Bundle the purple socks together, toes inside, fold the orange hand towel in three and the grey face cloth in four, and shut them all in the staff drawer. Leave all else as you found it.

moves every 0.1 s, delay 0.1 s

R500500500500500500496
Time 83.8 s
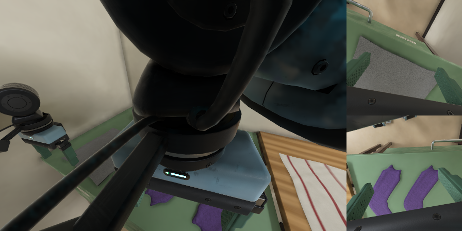C529 R503548272500600501403500525110e577513273 L406580320500600501403500524110e359530259 E514530

R507501501500502500500e507496496
R517503503500506500491e520492490
R531505506500511500500e533495486
R544508508500516500491e543503484
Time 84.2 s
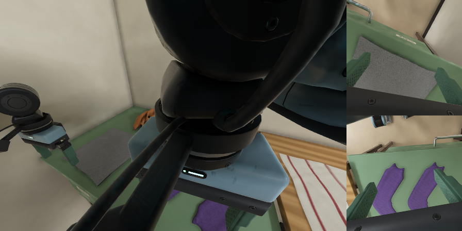C529 R511549273500600501406500533097e585511270 L406580320500600501403500524110e359530259 E514530

R550509510500518500500e549510482
R552509510500518500492e547513480
R551509509499518500500e544513477
R551508509499519500492
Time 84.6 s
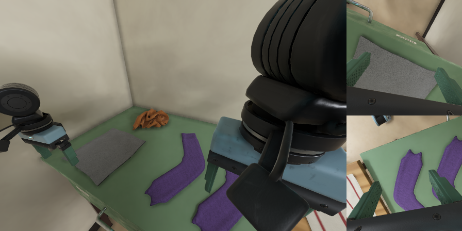C529 R533553277500600500418499558080e606516261 L406580320500600501403500524110e359530259 E514530

R551509510500519500500
R552509510500518499491
R552509510500518499500
R551509510500518499492e528512469
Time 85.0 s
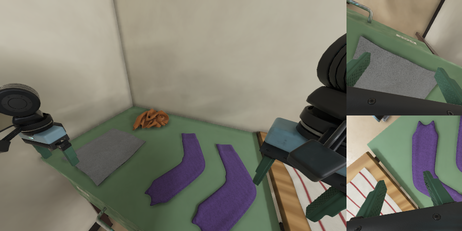C529 R555557281500600500437500578063e621524249 L406580320500600501403500524110e359530259 E514530

R551509510500518500500e525511468
R550508509500518500497
R542507508500515499500
R529505506500511499500
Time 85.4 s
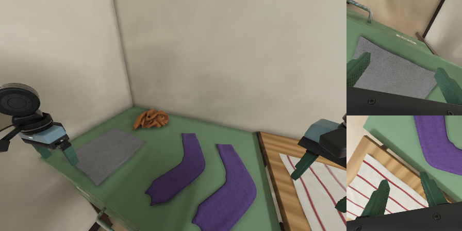C529 R576561285500600500459500591052e631529236 L406580320500600501403500524110e359530259 E514530

R516503504500506500500
hold
R501500500
hold
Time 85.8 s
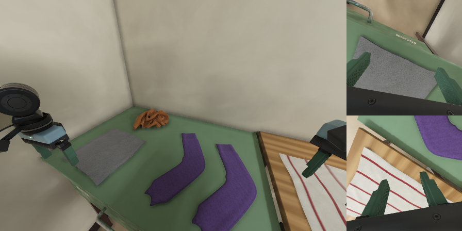C529 R580562285499600500464500593052e632530234 L406580320500600501403500524110e359530259 E514530

hold
R500496500e500504503 L500497500
R500489500e498508509 L500489500e501486498
R499481500501500500500e497509512 L500481500501500500500e502477497
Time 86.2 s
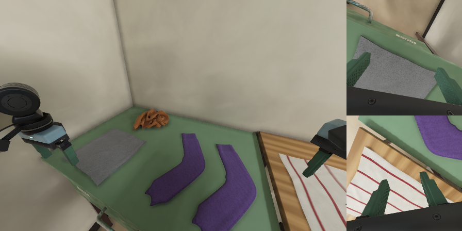C529 R581561286500600500464500593052e632533236 L406579321500600501403500524110e360528259 E514530

R499477500e495504513 L500477500e502473497
R500478500e496495507 L500477500e502472498
R500480500e497486502 L500480500e502473498
R500481500e498483499 L500481500e502474498
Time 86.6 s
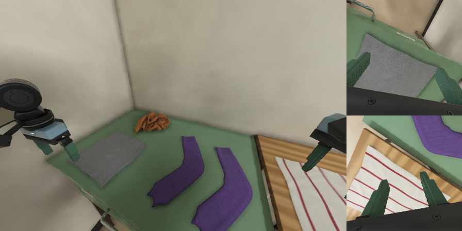C529 R581559288500600501464499593052e631540241 L407578323500600502403500524110e361525260 E514530

R500485500e498484499 L500484500e502476499
R500491500e499485497 L500490500499500500500e502477500
R500499501499500500500 L500499500e501487501
hold
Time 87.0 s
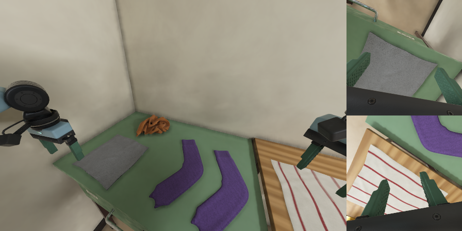C529 R582563291500600500464500593052e631542243 L407581326500600501403500524110e363523262 E514530

hold
hold
hold
hold
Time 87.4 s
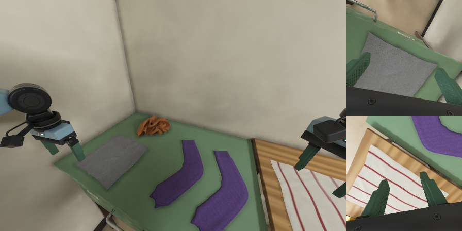C529 R582563291500600500464500593052e631542243 L407581326500600501403500524110e362524262 E514530

L500500501
L501500503502501499500
L502500505503502499500
L503501506504503499500e500498499
L504501508505503498500e501497499
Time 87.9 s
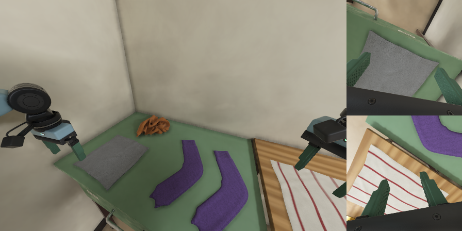C529 R582563291500600500464500593052e631542243 L408581327501600504403500526110e362524262 E514530

L505501511506504498500e500498499
L506501513508506498500e500499499
L508500514509507497500e500499499
L509500516510507497500e499500498
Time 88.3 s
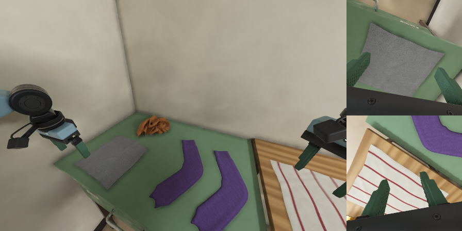C529 R582563291500600500464500593052e631542243 L410582332505599514406500533110e363523262 E514530

L509499518512508497500e500500499
L510498519513509497500e499500498
L512496519513510497500e499499498
L514494520515511497500e500499498
